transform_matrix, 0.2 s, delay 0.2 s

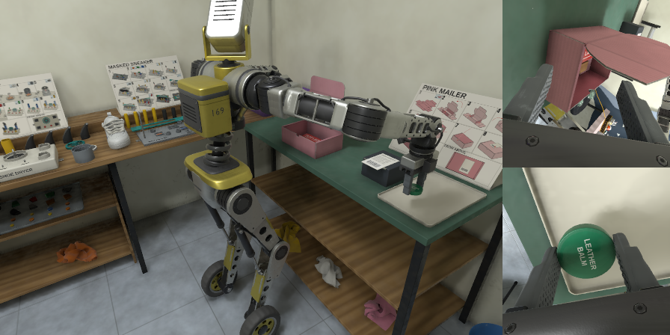R 355 -535 74, 2 0 -100, 99 -11 2, 52. L 557 252 152, -7 -87 -50, -2 -50 87, 64. Base. Camera -533 -935 642, 49 72 -48, 81 -59 -6
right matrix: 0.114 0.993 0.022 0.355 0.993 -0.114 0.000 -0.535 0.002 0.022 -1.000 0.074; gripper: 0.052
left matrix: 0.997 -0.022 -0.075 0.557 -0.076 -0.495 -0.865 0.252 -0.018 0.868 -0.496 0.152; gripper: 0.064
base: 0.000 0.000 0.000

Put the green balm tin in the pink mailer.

right matrix: 0.114 0.993 0.018 0.373 0.994 -0.114 0.000 -0.448 0.002 0.018 -1.000 0.127; gripper: 0.042
left matrix: 0.997 -0.022 -0.075 0.558 -0.076 -0.496 -0.865 0.252 -0.018 0.868 -0.496 0.152
